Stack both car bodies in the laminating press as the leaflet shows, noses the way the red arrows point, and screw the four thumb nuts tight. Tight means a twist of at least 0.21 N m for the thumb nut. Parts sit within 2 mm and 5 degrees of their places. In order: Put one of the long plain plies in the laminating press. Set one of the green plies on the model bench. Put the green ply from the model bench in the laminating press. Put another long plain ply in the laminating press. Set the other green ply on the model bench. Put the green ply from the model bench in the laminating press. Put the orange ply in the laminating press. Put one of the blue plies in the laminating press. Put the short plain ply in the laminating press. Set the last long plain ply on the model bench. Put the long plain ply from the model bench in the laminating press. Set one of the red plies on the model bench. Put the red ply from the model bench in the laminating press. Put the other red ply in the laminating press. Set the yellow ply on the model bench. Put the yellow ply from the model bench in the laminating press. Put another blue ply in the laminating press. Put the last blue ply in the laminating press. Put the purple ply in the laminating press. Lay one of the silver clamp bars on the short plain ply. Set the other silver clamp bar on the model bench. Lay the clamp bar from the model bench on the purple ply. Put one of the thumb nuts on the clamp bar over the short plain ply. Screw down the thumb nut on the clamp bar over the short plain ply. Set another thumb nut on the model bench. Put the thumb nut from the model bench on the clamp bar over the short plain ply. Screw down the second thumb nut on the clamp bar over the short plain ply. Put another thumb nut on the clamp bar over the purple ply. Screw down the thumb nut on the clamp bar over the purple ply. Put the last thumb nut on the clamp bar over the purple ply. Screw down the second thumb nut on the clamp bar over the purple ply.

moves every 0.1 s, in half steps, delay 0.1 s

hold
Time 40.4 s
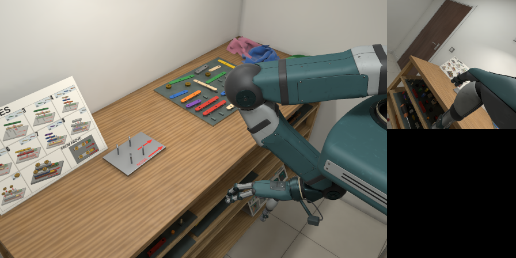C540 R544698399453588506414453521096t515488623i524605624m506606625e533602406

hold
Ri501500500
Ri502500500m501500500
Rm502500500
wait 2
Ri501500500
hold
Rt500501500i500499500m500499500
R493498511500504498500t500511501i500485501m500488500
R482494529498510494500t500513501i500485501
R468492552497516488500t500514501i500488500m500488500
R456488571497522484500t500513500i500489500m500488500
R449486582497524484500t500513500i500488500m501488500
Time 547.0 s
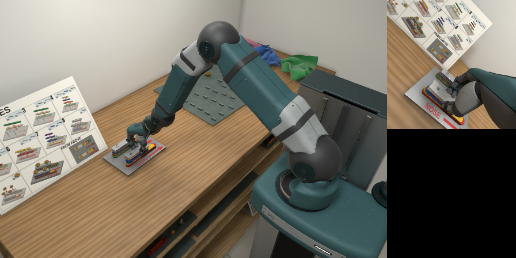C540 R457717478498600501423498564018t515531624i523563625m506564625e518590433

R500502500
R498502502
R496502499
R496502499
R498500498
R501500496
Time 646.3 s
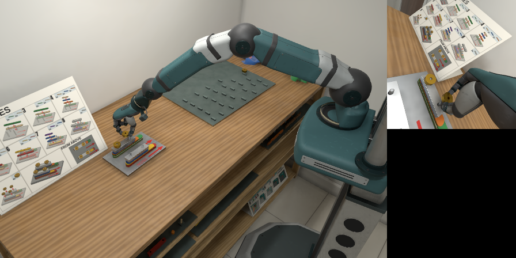C540 R442715498500600500402500522011t515528624i515564625m506545563e540610480

R500492500
R500484500
R500480500
R500480500
R500488500
hold
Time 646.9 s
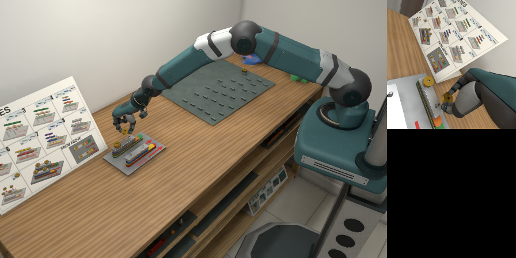C540 R442711498500600500402500522011t515528624i515564625m506545563e541607480

hold
R514486502
R534476506
R563480509500502500500
R587492510500504500500
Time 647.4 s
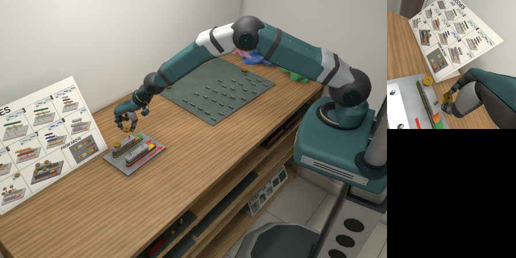C540 R445709498500600500402500522011t515528624i515564625m506545563e543603480

R599498511500506500500
R605498514498508499500
R609500515499508497500
R609500515501508498500
R610500516501508498500
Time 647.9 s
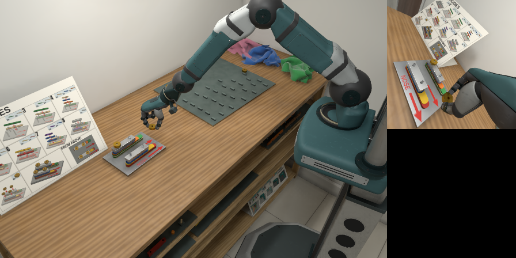C540 R474708501499600500404499528011t515528624i515564625m506545563e555584482

R610500516501508498500
R609500515499510497500
R609500515499510497500
R604500516501510498500
R598500515501510498500
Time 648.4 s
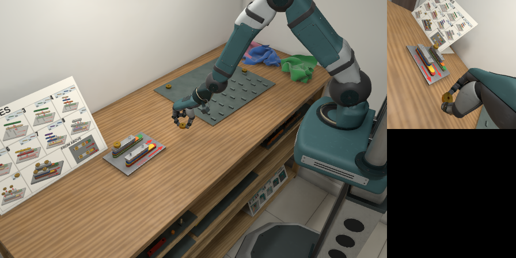C540 R502708504500600500407500536011t515528624i515564625m506545563e566574484

R582500513499510497500
R561500510498508499500
R534500506500504500500
hold
hold
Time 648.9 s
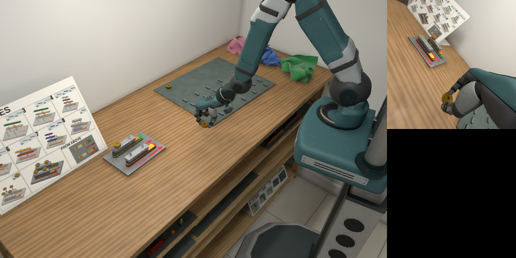C540 R518708505499600500409499542011t515528624i515564625m506545563e570571486

hold
hold
R501522503
R500544500
R499562502
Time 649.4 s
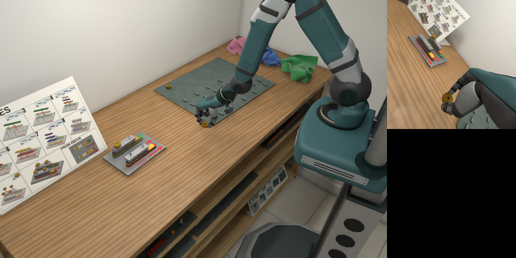C540 R518711506500600500409500542011t515528624i515564625m506545563e567574487

R500566500500500500500
R502558501
R500544500
R500534500
R500526500
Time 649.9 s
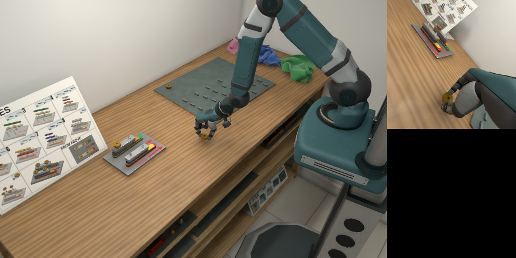C540 R518724506500600500409500542011t515528624i515564625m506545563e558584491

R500514500
hold
hold
Rt501509498i502490497
R500500500t500503499i500497499
Rt500499500i500501500
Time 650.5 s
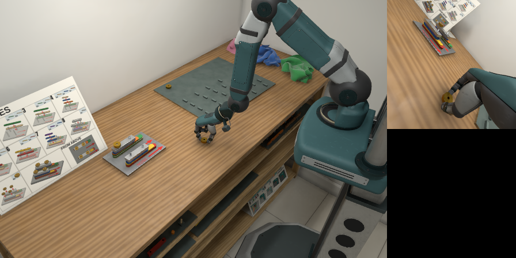C540 R518728506500600500409500542011t515528624i515564625m506545563e556588492

Rt500497500i500503500
Rt500495500i500505500
Rt500492500i500508500m500499505
Rt500495500i500506500m500498507
Rm500498508
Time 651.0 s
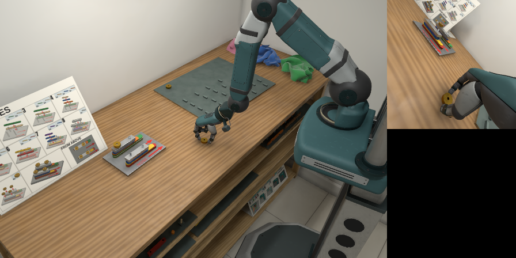C540 R518728506500600500409500542020t515523624i515570625m506544564e556588492

Rm500500506
Rm500501504
R500496500
R500480500
R500460500m500500501
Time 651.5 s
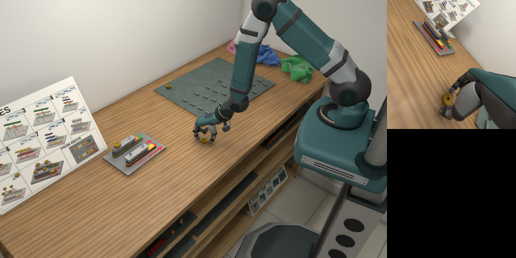C540 R518727506500600500409500542024t515520624i515574625m506543573e556587492

R502442501
R500432500
R500438500
R500450500
R500472500
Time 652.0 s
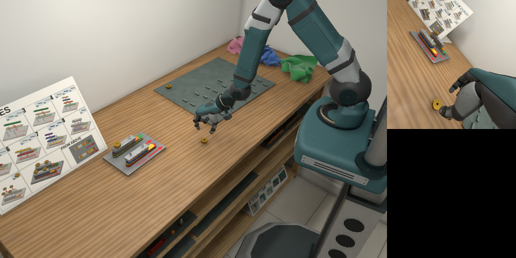C540 R518713506500600500409500542024t515520624i515574625m506543574e566575488

R500490500
hold
hold
R500518500
R500536500
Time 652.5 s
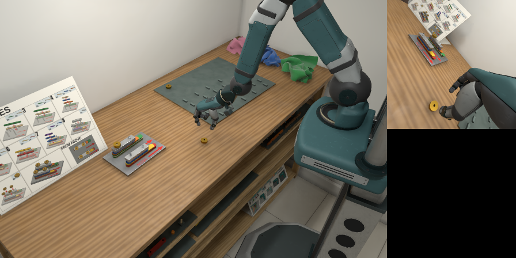C540 R518710506500600500409500542024t515520624i515574625m506543574e569573487

R500552500
R500558500
R502552501
R500542500
R500534500
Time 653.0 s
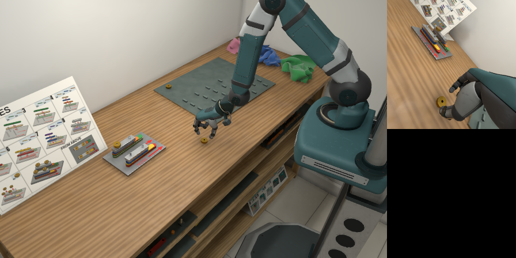C540 R518723506500600500409500542024t515520624i515574625m506543574e558584491

R500528500
R502518501
hold
hold
hold
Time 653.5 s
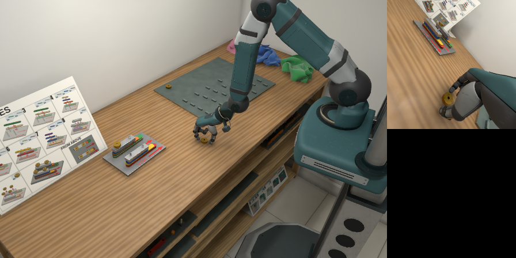C540 R518728506500600500409500542024t515520624i515574625m506543574e556588492

Rt501505500i500495500
hold
Ri500495500
Rt500503500i500495500
Rt500503500i500495500
Rt500503500i500495500
